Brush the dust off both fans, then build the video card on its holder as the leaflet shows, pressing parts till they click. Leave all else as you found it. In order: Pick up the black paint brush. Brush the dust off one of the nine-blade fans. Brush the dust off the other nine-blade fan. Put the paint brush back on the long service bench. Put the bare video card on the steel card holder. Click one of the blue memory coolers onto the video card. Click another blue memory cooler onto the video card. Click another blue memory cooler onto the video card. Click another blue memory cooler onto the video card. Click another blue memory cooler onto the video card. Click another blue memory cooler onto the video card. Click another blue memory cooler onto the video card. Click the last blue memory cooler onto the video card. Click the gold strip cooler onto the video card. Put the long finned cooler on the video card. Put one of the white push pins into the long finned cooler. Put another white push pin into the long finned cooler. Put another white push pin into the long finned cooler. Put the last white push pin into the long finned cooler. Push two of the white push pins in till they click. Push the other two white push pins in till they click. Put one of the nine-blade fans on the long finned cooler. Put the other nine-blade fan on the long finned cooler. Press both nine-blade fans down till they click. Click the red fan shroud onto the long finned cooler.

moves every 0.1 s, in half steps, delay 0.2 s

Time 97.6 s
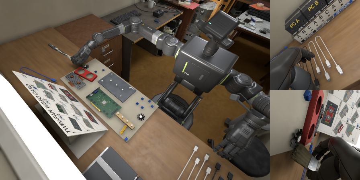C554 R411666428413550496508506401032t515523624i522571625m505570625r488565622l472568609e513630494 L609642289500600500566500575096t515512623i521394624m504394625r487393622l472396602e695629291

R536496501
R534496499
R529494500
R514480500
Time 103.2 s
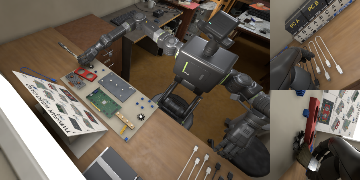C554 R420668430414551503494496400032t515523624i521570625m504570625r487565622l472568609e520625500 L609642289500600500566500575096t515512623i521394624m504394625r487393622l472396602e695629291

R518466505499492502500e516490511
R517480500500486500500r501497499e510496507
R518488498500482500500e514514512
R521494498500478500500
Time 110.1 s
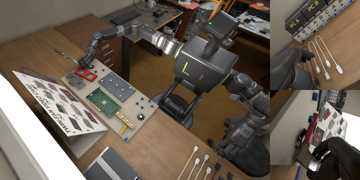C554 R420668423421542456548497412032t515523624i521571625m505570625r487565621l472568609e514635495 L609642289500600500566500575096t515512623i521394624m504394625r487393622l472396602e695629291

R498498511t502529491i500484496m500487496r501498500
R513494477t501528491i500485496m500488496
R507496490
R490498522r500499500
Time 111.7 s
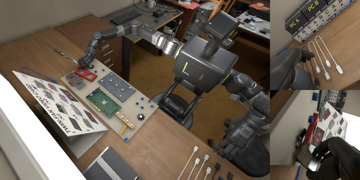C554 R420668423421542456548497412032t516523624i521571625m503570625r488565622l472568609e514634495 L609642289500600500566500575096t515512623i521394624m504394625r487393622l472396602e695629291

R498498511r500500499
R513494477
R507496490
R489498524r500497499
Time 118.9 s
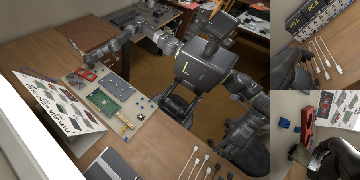C554 R432664429418550528467497406032t515524624i521571625m505571625r487565622l472568609e523631503 L609642289500600500566500575096t515512623i521394624m504394625r487393622l472396602e695629291

R491496477518518491500
R496496485515512493500
hold
hold
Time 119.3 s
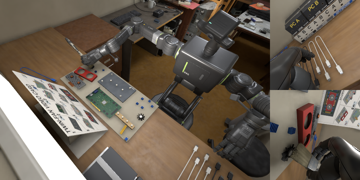C554 R430662426423550541458509410032t515524624i521571625m505571625r487565622l472568609e514630495 L609642289500600500566500575096t515512623i521394624m504394625r487393622l472396602e695629291

hold
R502510501i499477492r501499499
R501522503500502500500
R497530515r501498499
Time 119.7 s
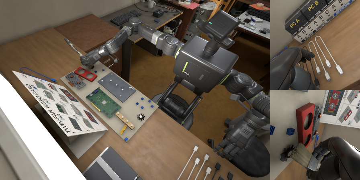C554 R430662425426549546455515412032t515524624i521571625m505571625r487565622l472568609e512630493 L609642289500600500566500575096t515512623i521394624m504394625r487393622l472396602e695629291

R491528520r501494498
R482520502499500502500
R480510479
R499500497t503537486i499480494m500485495r500496499
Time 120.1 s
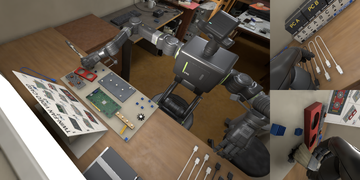C554 R429667428427549547454515412032t515523624i521571625m505570625r488565622l472568609e513630494 L609642289500600500566500575096t515512623i521394624m504394625r487393622l472396602e695629291

R517494529t502529491i499484496m500488496
R508494513t502528491r500497499
R490498479r501498499
R496500488t502531490i499483495m500488495
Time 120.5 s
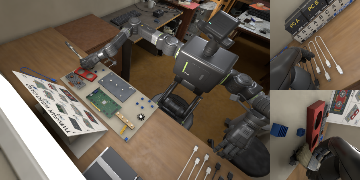C554 R428669428426549546454514412032t516523624i521571625m504570625r488565622l472568609e513630494 L609642289500600500566500575096t515512623i521394624m504394625r487393622l472396602e695629291

R513496524
R506496512t501529490i499484495r500497499
R490498479t501529491i500484496
R496498488
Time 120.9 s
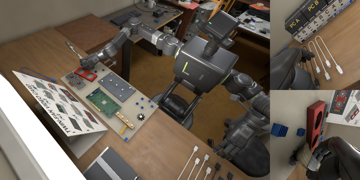C554 R428669428426549546454514412032t516523624i520571625m504570625r488565621l472568609e513630494 L609642289500600500566500575096t515512623i521394624m504394625r487393622l472396602e695629291

R512496521
R506496512t501533489i500482495r500497499
R489498480
R497498491
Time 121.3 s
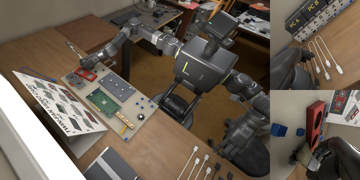C554 R428668428426549546454514412033t516523624i521571625m504570625r488565621l472568609e513630494 L609642289500600500566500575096t515512623i521394624m504394625r487393622l472396602e695629291

R514498522m501487495
R508496510t502535487i499481494
R489498478
R495498489t502537486m500486495r501496499
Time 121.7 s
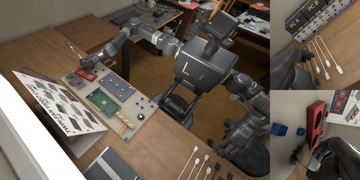C554 R427669427426549546454514412032t516523624i521571625m504570625r487565621l472568609e513630494 L609642289500600500566500575096t515512623i521394624m504394625r487393622l472396602e695629291

R514496522e519504522
R508496510t503538485i500480494
R490498479t501531489i500483495m501488495r500497499
R497498491t501529491i500485496m501489496r500498499
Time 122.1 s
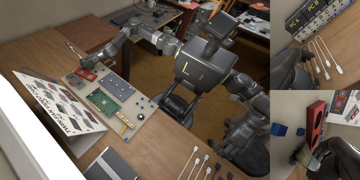C554 R427669427426549546454514412032t515523624i520571625m504570625r487565622l472568609e513630494 L609642289500600500566500575096t515512623i521394624m504394625r487393622l472396602e695629291

R515496525
R506496512t501531490i500484496m500488496
R490500479r501497499
R495500489t502533488i499483495m500487495r501496499
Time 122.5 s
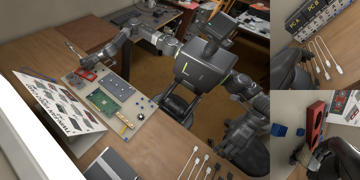C554 R428668428426549546454514412033t515523624i521571625m504570625r487565621l472568609e513630494 L609642289500600500566500575096t515512623i521394624m504394625r487393622l472396602e695629291

R513496524
R510494517t502530491i499485496m501488496r500496499
R496496485t501529491r500497499
R501486474t501531490i500484496
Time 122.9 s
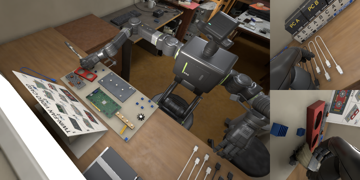C554 R427669427426549546454514412032t515523624i520571625m503570625r488565622l472568609e513630494 L609642289500600500566500575096t515512623i521394624m504394625r487393622l472396602e695629291

R517472485
R520464499499502502500
R510466510496506502500
R501476520492514504500
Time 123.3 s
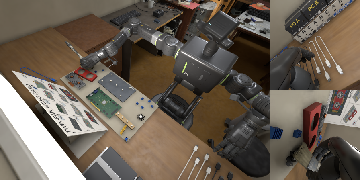C554 R429666425426549546454514412033t515523624i520571625m504570625r488565622l472568609e512630493 L609642289500600500566500575096t515512623i521394624m504394625r487393622l472396602e695629291

R496488531487522508500
R496494538485528511500
R496496541484530513500
R496498534488526511500
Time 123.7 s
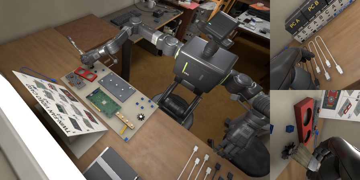C554 R429662429429550550446508416033t515523624i520571625m504570625r488565622l472568609e513630494 L609642289500600500566500575096t515512623i521394624m504394625r487393622l472396602e695629291

R496498527492518509500
R500498514497510505500
hold
hold
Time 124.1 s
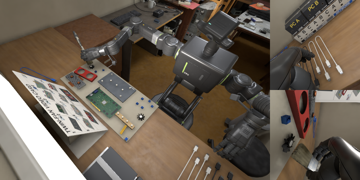C554 R429662436435550557433497426033t515523624i520571625m504570625r488565622l472568609e514630495 L609642289500600500566500575096t515512623i521394624m504394625r487393622l472396602e695629291

hold
R503510499504498501500
R501522503507496500500
R497532515506496502500
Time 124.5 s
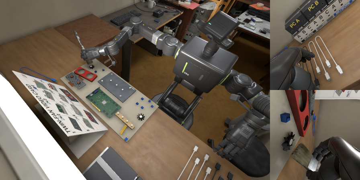C554 R428662437436549558431496428033t515523624i520571625m504570625r488565622l472568609e514630495 L609642289500600500566500575096t515512623i521394624m504394625r487393622l472396602e695629291

R491532523
R479520505
R474504485
R499500497
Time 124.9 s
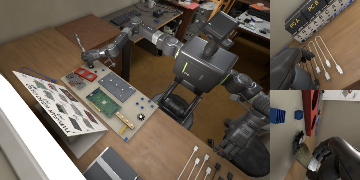C554 R427667439434547559433498426033t515523624i520571625m504570625r488565622l472568609e515630496 L609642289500600500566500575096t515512623i521394624m504394625r487393622l472396602e695629291

R524500521
R510496510t501533489i501483496m500487495
R485492483t501535488i501482495
R494498491t501537486i500481494m501486494r500496499
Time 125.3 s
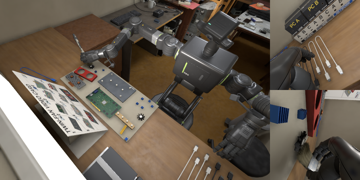C554 R426669439434547559433498426033t515523624i520571625m504570625r488565622l472568609e514629495 L609642289500600500566500575096t515512623i521394624m504394625r487393622l472396602e695629291

R519502518
R509498508t503538485i499480494m501485494
R485494483r501497499
R494496491t504540484i500480494
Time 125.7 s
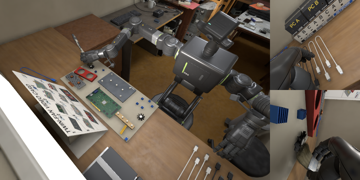C554 R426669440434547559433498426032t514523624i521570625m504570625r487565622l472568609e514629495 L609642289500600500566500575096t515512623i521394624m504394625r487393622l472396602e695629291

R521502519
R510498510t503537486i499481495
R484494481t501529490i499485496m500488495r500497499
R494496491t502531490
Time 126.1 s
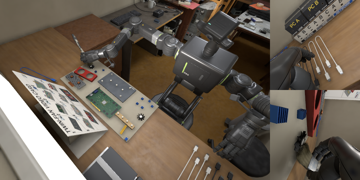C554 R426669440434547559433498426032t515523624i521570625m504570625r488565622l472568609e514629495 L609642289500600500566500575096t515512623i521394624m504394625r487393622l472396602e695629291

R519500518t502529491
R509498508i500486496r500498499
R483494483
R494496491t502531490i500485496
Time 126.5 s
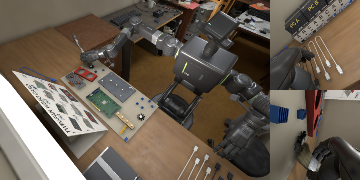C554 R426669440434547559433498426033t515523624i521571625m504570625r487565622l472568609e514629495 L609642289500600500566500575096t515512623i521394624m504394625r487393622l472396602e695629291

R519502518r501497499
R510498510t502533488i499483495m501487495
R485494483
R494496491t502535487
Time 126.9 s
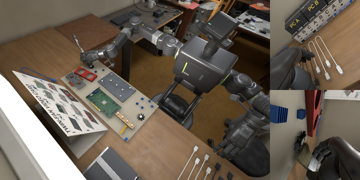C554 R426669440434547559433498426033t515523624i521570625m504570625r487565621l472568609e514629495 L609642289500600500566500575096t515512623i521394624m504394625r487393622l472396602e695629291

R519500515t502529491i500486497m500488496e516502519
R509498508
R484494484
R495498494
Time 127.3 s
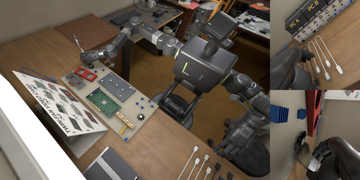C554 R426669440434547559433498426032t515523624i521571625m504570625r487565621l472568609e514629495 L609642289500600500566500575096t515512623i521394624m504394625r487393622l472396602e695629291

R521502519i499485496
R514498512500500500500
R492492487
R497482476t502533488i500483495m500487495
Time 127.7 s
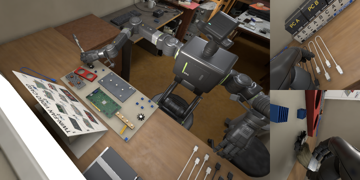C554 R426669440434547559433498426033t515523624i521571625m504570625r488565621l472568609e515629496 L609642289500600500566500575096t515512623i521394624m504394625r487393622l472396602e695629291

R517472483t501529491i500485496m500488496
R522464489501504498500
R512466489503510495500
R502476472511522488500
